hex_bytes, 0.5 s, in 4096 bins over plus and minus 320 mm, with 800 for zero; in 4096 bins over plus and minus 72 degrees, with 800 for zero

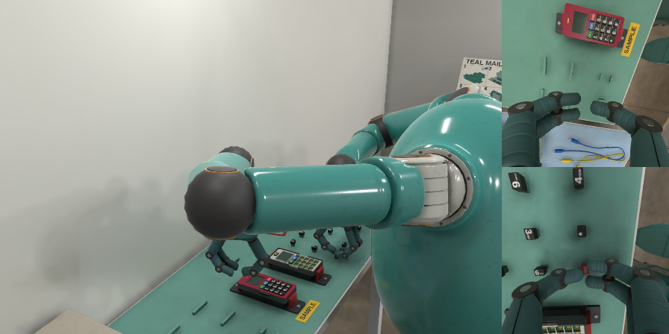R 202 741 1179, -1 100 -1, 85 0 -52, 3, tips 0 -11 129, 12 10 131, -12 7 130. L -38 614 911, 1 100 0, 92 -1 -38, 12, tips 0 15 130, 12 -14 130, -12 -14 130. Base. Camera 1555, -1 39 92, 100 2 0

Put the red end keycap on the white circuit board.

7CB7D771C7FC7FF630FFD800800800800800800800800800800800800800800800E8E800800800800800800800800800800800800
